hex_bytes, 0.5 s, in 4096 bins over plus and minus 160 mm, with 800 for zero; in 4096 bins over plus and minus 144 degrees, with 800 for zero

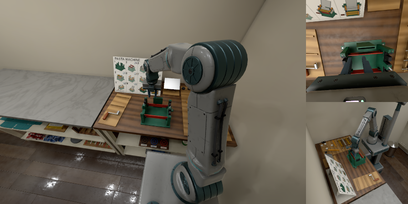R -3 497 492, 2 100 2, 99 -2 -13, 31. Base. Camera 656, 0 75 66, 100 0 0

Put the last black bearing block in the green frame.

A66D378717EB81C7F8B88800800800
